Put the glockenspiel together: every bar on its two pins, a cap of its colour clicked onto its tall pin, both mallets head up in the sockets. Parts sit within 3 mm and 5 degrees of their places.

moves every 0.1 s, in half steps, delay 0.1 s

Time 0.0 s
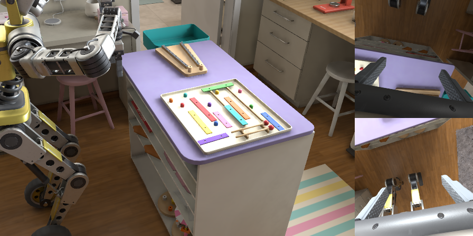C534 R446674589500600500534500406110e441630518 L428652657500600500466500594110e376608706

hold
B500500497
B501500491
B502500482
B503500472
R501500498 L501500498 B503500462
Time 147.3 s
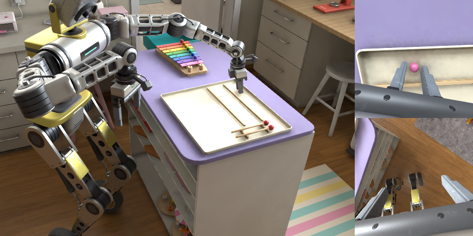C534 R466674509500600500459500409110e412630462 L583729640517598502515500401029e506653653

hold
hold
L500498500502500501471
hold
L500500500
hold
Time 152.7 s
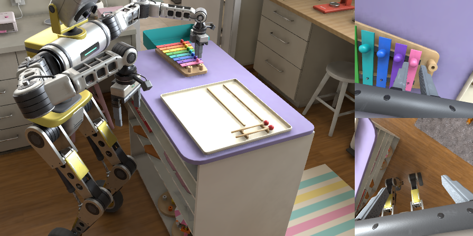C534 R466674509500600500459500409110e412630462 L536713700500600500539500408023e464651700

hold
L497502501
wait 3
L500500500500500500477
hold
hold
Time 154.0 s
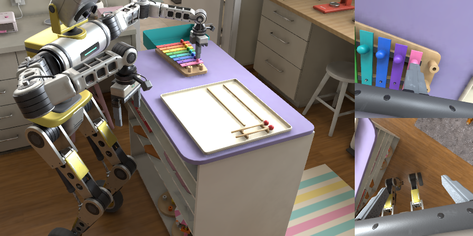C534 R466674509500600500459500409110e412630462 L535716700500600500539500408000e464651700

L500524500
L500530500
L500534500
hold
hold
L500516500
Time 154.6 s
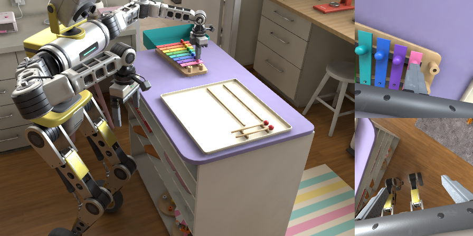C534 R465674509500600500459500409110e412630462 L535716700501600501539500408000e464651700

L498500504
L490488526
L483484550
L485502542
L493524523
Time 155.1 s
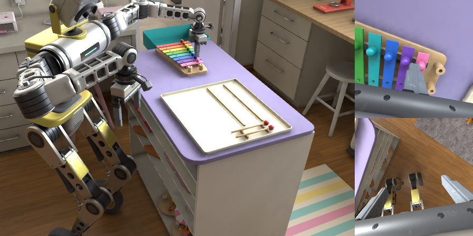C534 R466674509500600500459500409110e412630462 L534714706500600500539500408000e462652701

L498532508
L498532504
L498534504
hold
hold
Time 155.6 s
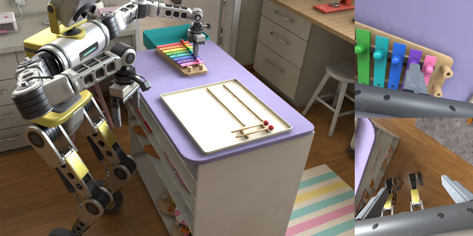C534 R465675509500600500459501409110e412630462 L533716708501600500539500408000e462652701

hold
L498516504
L498498510
L489488532
L483484550
L486502540e493508501
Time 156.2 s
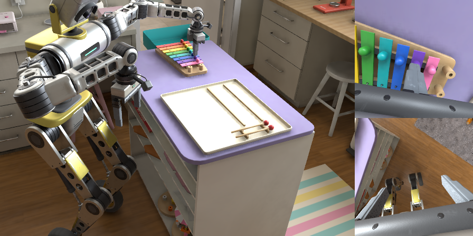C534 R466674509500600500459500409110e412630462 L531715713500600500539500408000e460652702

L492526521
L498532508
L498532504
L498534504
hold
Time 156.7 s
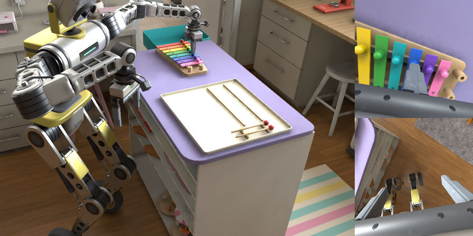C534 R465674509500600500459501409110e412629462 L530716717501600500539500408000e460653702

hold
L498516504
L497498507
L490488531
L482484551
L486502540
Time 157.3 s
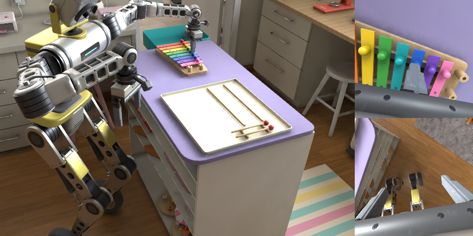C534 R466674509500600500459500409110e412630462 L528715722500600500539500408000e459653702

L495524520
L499532506
L498532504
L498534504
hold
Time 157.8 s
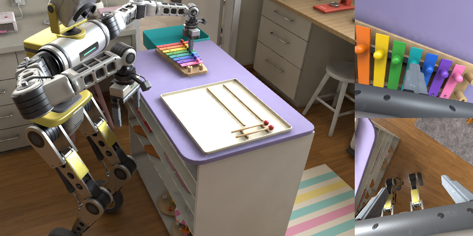C534 R465674509500600500459501409110e412629462 L527716726501600500539500408000e460652702

hold
hold
L498516504
L496498509
L489488532
L483484550
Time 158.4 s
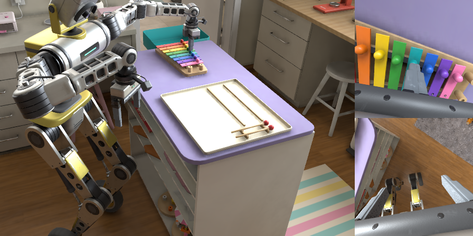C534 R466675509500600500459500409110e412630462 L526716727500600500539500408000e459653702

L487502538
L493524519
L498532508
L498532504
L498534504
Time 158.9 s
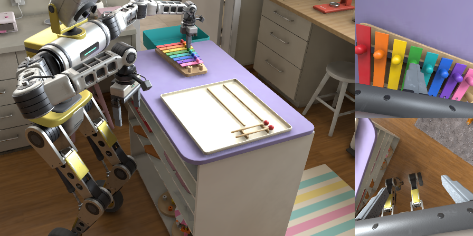C534 R465674509500600500459500409110e412629462 L524716734501600500539500408000e461652702

hold
hold
hold
L498516504e496510500
L496498509
L489488532503500493500
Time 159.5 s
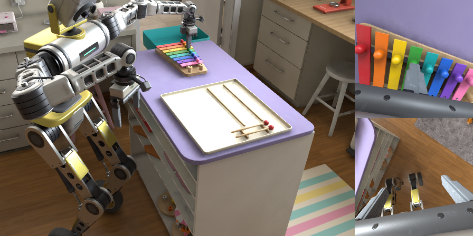C534 R466675509500600500459500409110e412630462 L524716734500600500539500408000e460653702

L481484551507500486500
L486502540505500489500
L495524520503500495500
L499532506
L498532504
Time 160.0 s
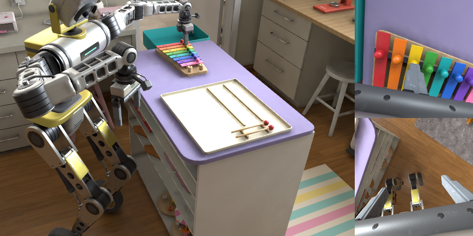C534 R466674509500600500459500409110e412629462 L521716743508600504539500408000e456655703

L498534504
hold
hold
hold
L498516504
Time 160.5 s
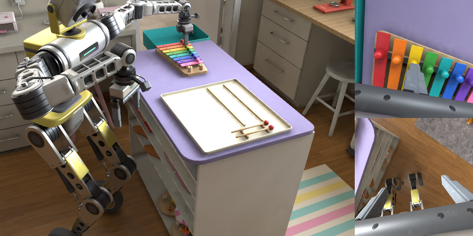C534 R465675508500600501459501409110e412630462 L521716743509600504539501408000e457654703

L497500507501500503500
L490490531513498501500
L481484551522498501500
L486500540517500501500
L495524520508500502500e504510497
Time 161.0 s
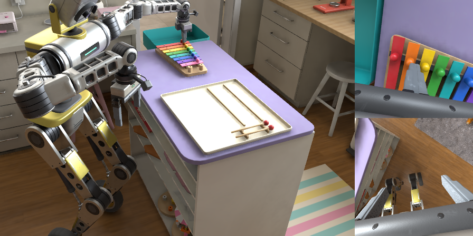C534 R466674509500600500459500409110e412630462 L518715751507599515539511409000e455654703

L501532507e504508495
L501532503
L500532504
L500532504
hold
hold
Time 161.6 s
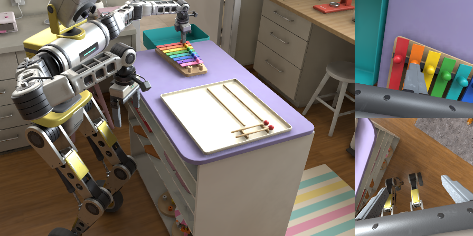C534 R465675508500600501459501409110e412630462 L518716751507598517539513409000e456655703

L500516504
L498500508500500500500
L492488532508500497500
L482484551514500493500
L484502539512502494500
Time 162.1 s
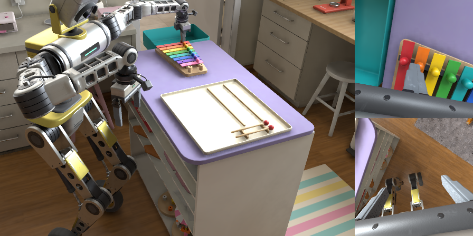C534 R466674509500600500459500409110e412630462 L517715756508598520539516409000e454655703

L493524519
L501530507503500499500
L502530505
L502532505
hold
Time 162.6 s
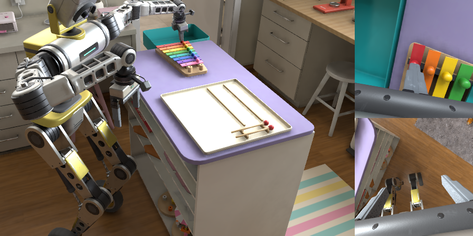C534 R465675508500600501459501409110e412630462 L515716760510596525539519410000e453655704

hold
hold
L500516504
L500502504
L502488505
L500478504
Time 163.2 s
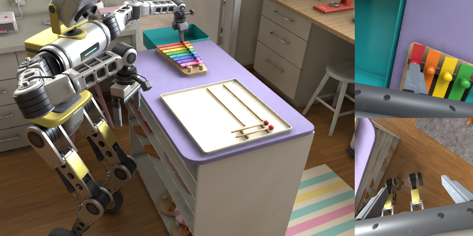C534 R466674509500600500459500409110e412630462 L516716761510597524539519410000e453655704

L501482498
L501494498
hold
L500500500
L500498500
L500484500
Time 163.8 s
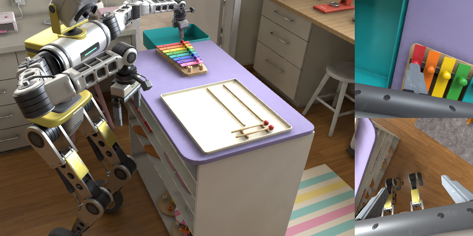C534 R466674509500600500459500409110e412630462 L516713761510597524539519410000e453655704

L500466500e500504500
L500452500
L501444498
L498440499
L500440500
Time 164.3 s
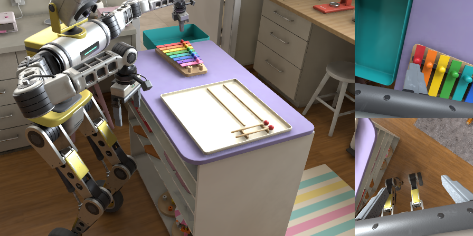C534 R466674509500600500459500409110e412629462 L515699760510597524539518410000e452653704

L502440501
L500442500
L500452500
L500466500
L500482500
